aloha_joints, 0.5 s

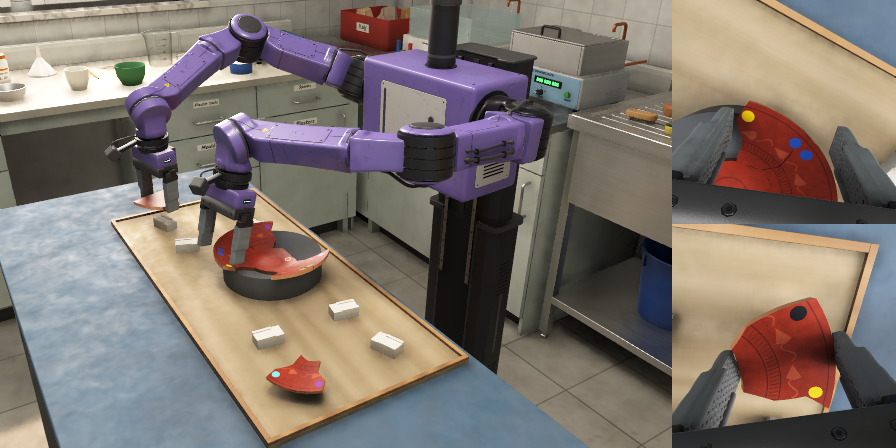R joints 119 38 45 77 91 88 -12, 590 -302 74, -2 -5 -100, 21 -98 4, 81. L joints 96 12 83 73 -66 -97 -78, 599 1 87, 25 1 -97, 18 -98 3, 84. Torso joints 720. Base. Camera 1079 984 672, -54 -71 -44, -80 60 1
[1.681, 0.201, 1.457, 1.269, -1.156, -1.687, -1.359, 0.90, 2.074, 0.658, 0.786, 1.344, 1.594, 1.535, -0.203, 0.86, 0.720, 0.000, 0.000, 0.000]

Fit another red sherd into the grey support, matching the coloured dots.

[1.691, 0.202, 1.458, 1.269, -1.143, -1.698, -1.348, 0.90, 2.101, 0.659, 0.787, 1.348, 1.596, 1.561, -0.231, 0.80, 0.720, 0.000, 0.000, 0.000]
